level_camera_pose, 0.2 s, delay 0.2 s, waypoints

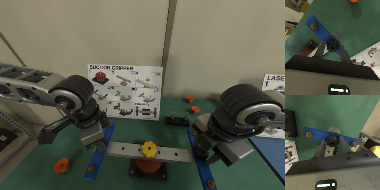R 192 329 130, 0 100 0, 36 0 -93, 44. L -146 329 164, 0 100 0, -49 0 87, 43. Base. Head 5 38. Camera 454, 0 61 79, 100 0 0
R548582282500600500536500407044 L464582291500600500451500587043 B500500500 E500500

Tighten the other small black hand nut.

R548582282500600500595500470044 L464582291500600500401500516043
